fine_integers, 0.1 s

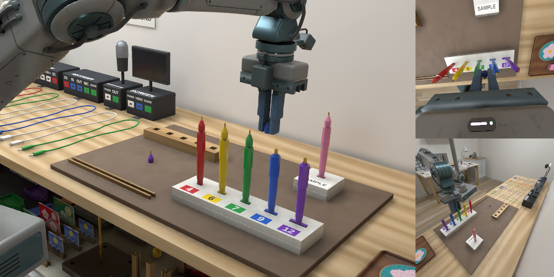R 409 -448 998, 0 1 -100, -26 -97 -1, 12. Camera -398 -722 1281, 84 41 -35, 45 -89 3
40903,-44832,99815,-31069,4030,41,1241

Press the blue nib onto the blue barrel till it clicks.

39203,-47117,99590,-31159,3640,89,29
